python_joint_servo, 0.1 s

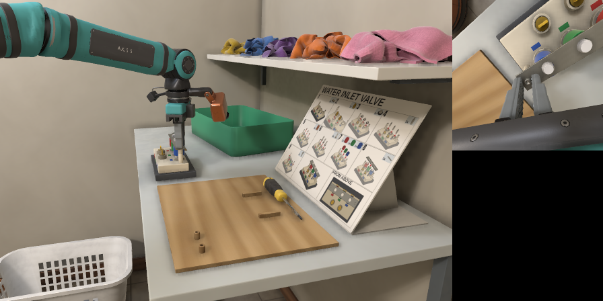R joints -17 14 87 0 78 58, 768 221 109, 0 0 -100, 65 76 0, 14. Camera 323 -680 376, 54 80 -28, 83 -56 -1
arm.servo_j([-0.303, 0.251, 1.526, 0.001, 1.364, 1.012])
arm.gripper.move(0.014)

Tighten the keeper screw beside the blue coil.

arm.servo_j([-0.303, 0.252, 1.523, -0.002, 1.367, 0.455])
